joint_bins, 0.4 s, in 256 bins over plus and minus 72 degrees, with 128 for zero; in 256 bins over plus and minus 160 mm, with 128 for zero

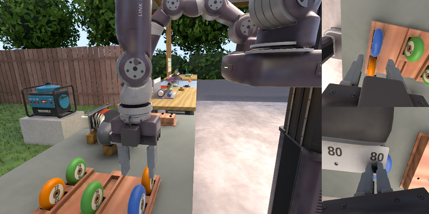R joints -7 54 22 79 -1 25 168, 495 -133 123, 0 0 -100, 34 -94 0, 12. L joints 25 43 28 105 2 4 65, 356 326 120, 0 0 -100, 100 2 0, 52. Torso joints 874. Base. Camera 226 653 353, 22 -94 -25, -98 -22 -2

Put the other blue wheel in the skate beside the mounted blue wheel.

128 128 128 128 128 128 127 73 128 128 128 128 128 128 128 141 128 128 128 128
